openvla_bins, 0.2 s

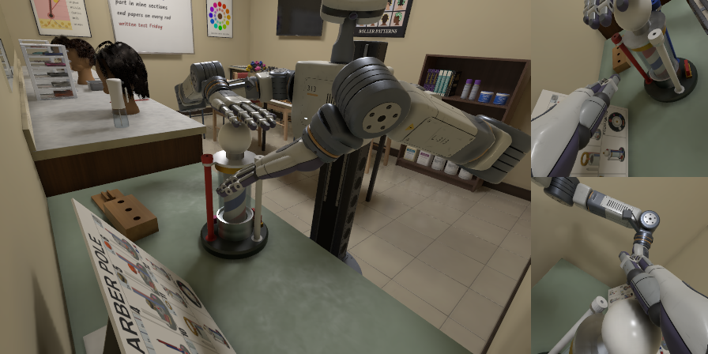R -39 -70 604, 20 98 3, 50 -8 -86, 29, tips 55 104 74, 26 143 97, 4 154 102, -18 145 97, -40 123 85. L 25 54 456, -5 90 43, 89 24 -40, 29, tips 56 -104 74, 27 -144 97, 4 -153 102, -18 -145 98, -40 -123 85. Base. Camera 470, 5 -90 -44

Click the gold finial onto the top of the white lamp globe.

128 128 128 128 128 128 78 128 128 128 128 128 128 128 128 128 128 128 128 128 128 128 128 128 128 128 128 128 79 128 128 128 128 128 128 128 128 128 128 128 128 128 128 128 128 128 128
